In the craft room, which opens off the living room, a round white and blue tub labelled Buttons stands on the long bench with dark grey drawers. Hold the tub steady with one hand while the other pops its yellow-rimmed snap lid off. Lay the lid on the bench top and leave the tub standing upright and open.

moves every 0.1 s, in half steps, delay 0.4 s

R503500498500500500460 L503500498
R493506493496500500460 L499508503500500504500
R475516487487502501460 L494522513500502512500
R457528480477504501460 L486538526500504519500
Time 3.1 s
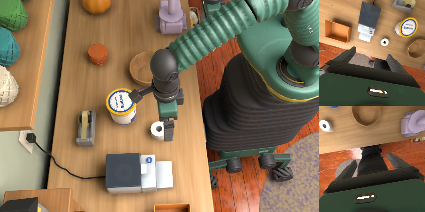C560 R540729458500600500489500599110e590610494 L502717361500600500489500599110e572620387

R439536475469506501460 L479552535500506526500
R427540471465506501467 L475560542501508531500
R421540470462508500500 L474562545502508532500
R422540471462508503500 L474562545503508534500
R424540470462508503500 L474562545501508535500
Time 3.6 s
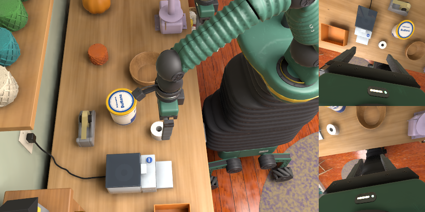C560 R533733456500599488491512599054e585611493 L499722365490600500491499600110e573619388

R424538470462506503500 L476560544501506535500
R423536469461506502500 L478562543500506533500
R423536469461508502500 L477562541500508533500
R424536470461508502500 L476562544503508534500
R424536470462508503500 L476560544503508534500
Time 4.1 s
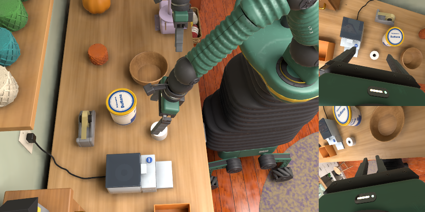C560 R513744449498590457497543590028e562618496 L492739377462593502499497600110e574619387

R424536470462508503500 L476558544503508534500
R422536471461508502500 L475558547501508535500
R423534473459508503500 L476558548501508535500
R425532472461508502500 L478556547503508534500
R426532474461508502500 L479554545502506532500
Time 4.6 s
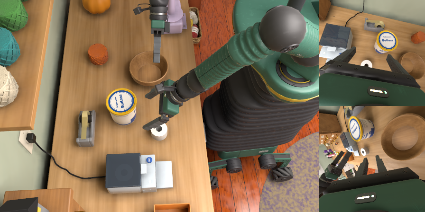C560 R492754442494571430501570571028e538639514 L485755389438578506506497600110e566631369

R433530477466508503500 L484550539502506529500
R445526481471506502500 L487542532502506525500
R461516484478504502500 L492530522500504519500
R476510489484504501500 L497520514500502512500
R488504493491504501500 L501510509502502506500
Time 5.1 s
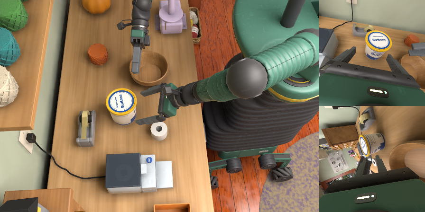C560 R471763436489543411504590543028e525670524 L478769401419557511512499599110e552659357

hold
hold
L502500496
hold
hold
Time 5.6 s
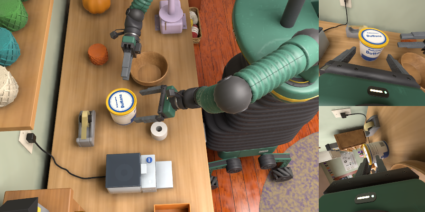C560 R463767434486530406504596529028e523689522 L476775407413547514515500599110e547676356

L504500495
R503498498
hold
L502500496
hold
hold
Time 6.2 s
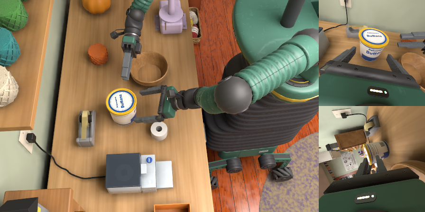C560 R463767434485530406504596529028e523689522 L476775406413547514515500599110e547676356

R505498492 L488506500
R505498482 L468514502498500501500
R506500472 L453522501
R504500466 L450526504
R506500468 L450528504
R504498473 L454526506
R506498480 L463520505
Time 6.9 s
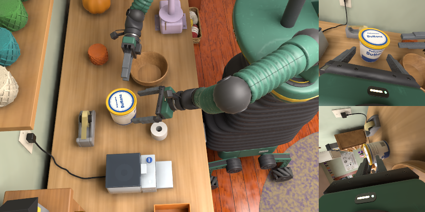C560 R463767432485530406504596529028e522689522 L473777406413547514515500599110e546677357

R505498485 L473514503
R506498491 L486508500
L497504499
hold
L503500498500500500460
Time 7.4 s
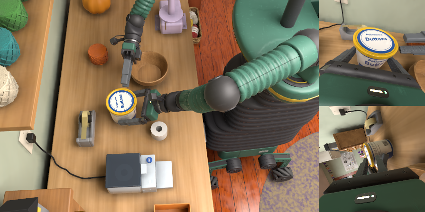C560 R463767425485530406504596529028e522690518 L460783408413547513515500599110e541684363

L503498498500500500460
L502498499500500500460
L502498499500500500490e498508504
L502498499500500500490e498508504
R503498498 L502504496500500500490e494512509
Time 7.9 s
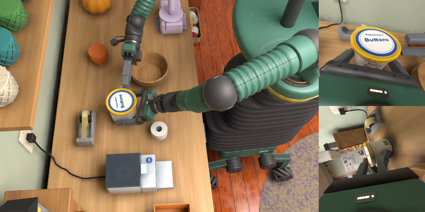C560 R463767424485530406504596529028e522691518 L457785408413547513515500599104e541686364

L502512496e491516515
L503516498
hold
hold
hold
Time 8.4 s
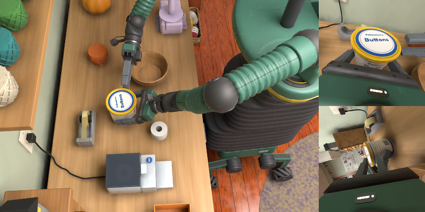C560 R463767424485530406504596529028e522690518 L457785408413547513515500599104e541686363

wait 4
R502502496
hold
hold
R500500496
R497502488499500498500
R495504482
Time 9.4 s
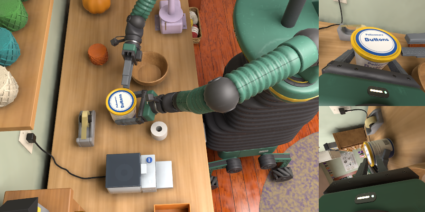C560 R464767424485529406504596529028e522691518 L457785408412546513515500599104e541687363

R496506479
R497504481
hold
R500500496
hold
R500500496500500500471
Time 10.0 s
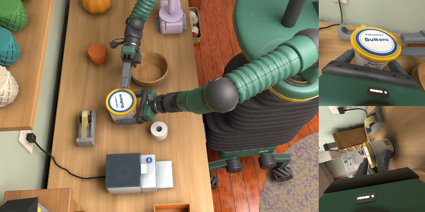C560 R463768421486529405505596529028e521693515 L457785408412545513515500599104e541687363

hold
hold
hold
R502500492
hold
R502496492
